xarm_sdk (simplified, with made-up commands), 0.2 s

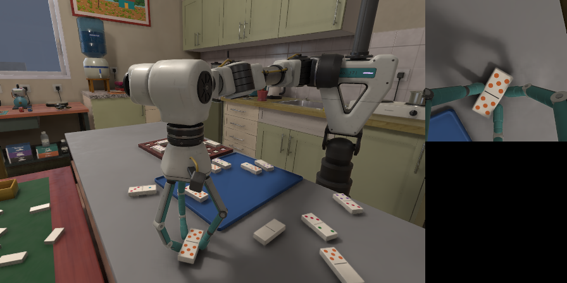R 774 -208 19, 0 0 -100, 35 -94 0, 29, tips 0 -26 199, 14 12 198, -14 12 197. Base. Camera 1035 11 330, -80 -52 -30, -55 84 2
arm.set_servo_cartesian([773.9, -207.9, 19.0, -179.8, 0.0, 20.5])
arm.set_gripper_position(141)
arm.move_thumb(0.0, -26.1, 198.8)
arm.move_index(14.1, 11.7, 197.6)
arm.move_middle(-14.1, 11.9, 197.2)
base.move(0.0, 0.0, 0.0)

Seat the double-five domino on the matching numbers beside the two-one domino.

arm.set_servo_cartesian([772.8, -209.5, 41.4, -179.7, 0.1, 20.0])
arm.set_gripper_position(69)
arm.move_thumb(0.0, -12.1, 195.8)
arm.move_index(7.1, -0.3, 194.6)
arm.move_middle(-9.1, 0.9, 195.2)
